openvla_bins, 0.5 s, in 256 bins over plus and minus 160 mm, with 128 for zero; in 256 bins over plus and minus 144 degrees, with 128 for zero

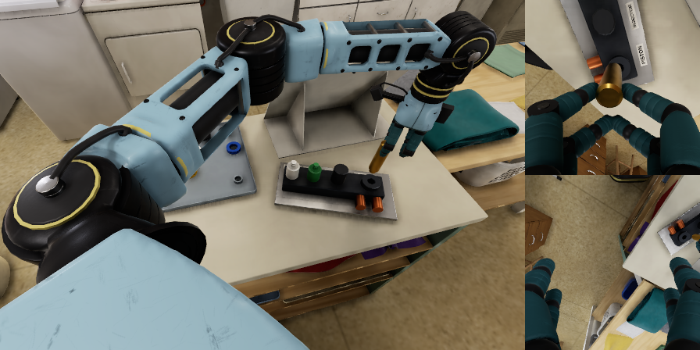R 475 -38 166, 0 61 79, -69 -57 45, 112, tips 19 -66 131, 19 66 131, -19 66 131, -19 -66 131. L 286 -58 547, -1 62 78, 48 -68 55, 18, tips 19 14 130, 19 -19 132, -19 -5 127, -19 5 127. Base. Head 46 52. Camera 598, 0 -61 -79

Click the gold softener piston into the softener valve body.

128 128 128 128 128 128 255 128 128 128 128 128 128 128 128 128 128 128 128 131 134 138 128 128 128 7 128 128 128 128 128 128 128 128 128 128 128 128 128 128 128 128 128
